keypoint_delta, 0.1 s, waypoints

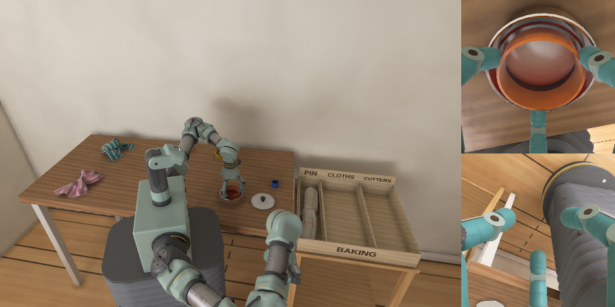R 129 839 550, -1 100 0, -98 -1 18, 49, tips 0 -32 146, 28 16 147, -28 16 146. L -21 971 1131, 0 100 0, 100 0 0, 77, tips 0 49 146, 39 -22 146, -40 -23 146. Base. Camera 1880, -1 55 83, 100 2 0

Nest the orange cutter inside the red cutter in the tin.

R499500500502500499502501500t500500500i500500500m500500500 L500501500507499499495500501t500503500i503498500m497498500 B500500500
